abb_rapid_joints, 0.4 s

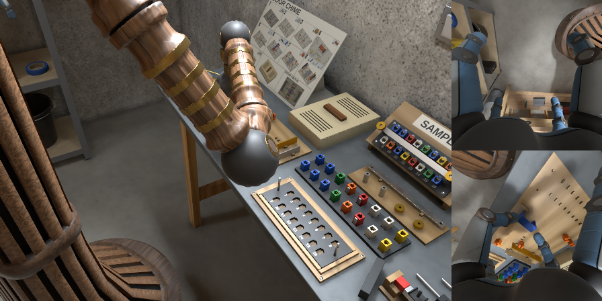R joints 82 40 -109 120 39 -102 74, 482 -264 67, -1 -1 -100, 84 -54 0, 53, tips 0 -36 179, 146 0 158, 0 36 179, -146 0 157. L joints 3 75 94 125 -75 -96 -15, 293 653 277, 0 0 -100, 39 -92 0, 195, tips 0 110 179, 110 0 179, 0 -110 179, -110 0 179. Torso joints 532. Base. Camera -300 -780 788, 61 43 -66, 57 -82 0
T_ROB_R: MoveAbsJ [82.1,40.5,-109.1,120.2,38.5,-102.5,74.1], vmax, fine, tool0;
T_ROB_R: g_MoveTo 52.5;
T_ROB_R: Set_thumb [0.0,-36.3,178.6];
T_ROB_R: Set_index [145.9,0.2,157.7];
T_ROB_R: Set_middle [0.4,35.8,178.9];
T_ROB_R: Set_ring [-146.1,-0.1,157.3];
T_ROB_L: MoveAbsJ [2.7,74.7,93.7,125.3,-75.2,-95.8,-15.0], vmax, fine, tool0;
T_ROB_L: g_MoveTo 195.4;
T_ROB_L: Set_thumb [0.0,109.8,178.8];
T_ROB_L: Set_index [109.8,0.0,178.8];
T_ROB_L: Set_middle [0.0,-109.8,178.8];
T_ROB_L: Set_ring [-109.8,0.0,178.8];
Set_torso [532.3];
Set_base [0.0,0.0,0.0];

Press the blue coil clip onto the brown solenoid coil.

T_ROB_R: MoveAbsJ [82.8,40.1,-110.7,118.5,37.4,-100.4,73.5], vmax, fine, tool0;
T_ROB_R: g_MoveTo 52.4;
T_ROB_R: Set_index [146.0,0.2,157.9];
T_ROB_R: Set_middle [0.4,35.9,178.9];
T_ROB_R: Set_ring [-145.4,-0.1,157.6];
